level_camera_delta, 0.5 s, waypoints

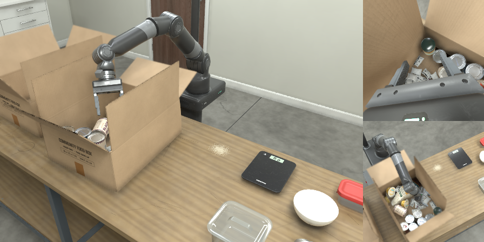R -270 640 1069, 15 80 -58, -97 0 -24, 82. Camera 920, 0 54 84, 100 -1 0

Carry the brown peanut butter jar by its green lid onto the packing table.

R498620440497504498500
